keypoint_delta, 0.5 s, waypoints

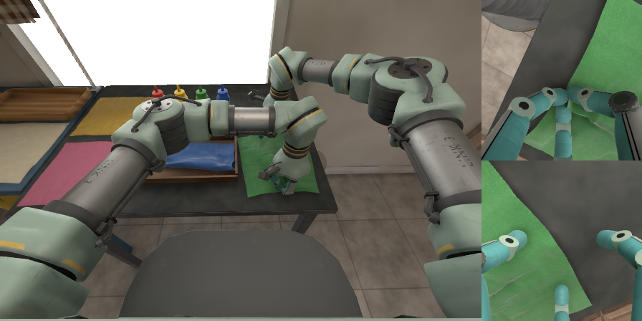R 116 482 547, 0 100 9, 84 -5 54, 86, tips 0 -51 147, 44 25 147, -44 25 147. L 128 495 305, 0 100 -8, -89 4 46, 4, tips 0 16 145, 3 1 145, -11 -4 146. Base. Head 0 50. Camera 511, 0 77 64, 100 0 0

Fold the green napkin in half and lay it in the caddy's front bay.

R497499504497500496504499502t500500500i500500500m501499500 L500500500504500498496500502t500497499i489503494m511503495 B500500500
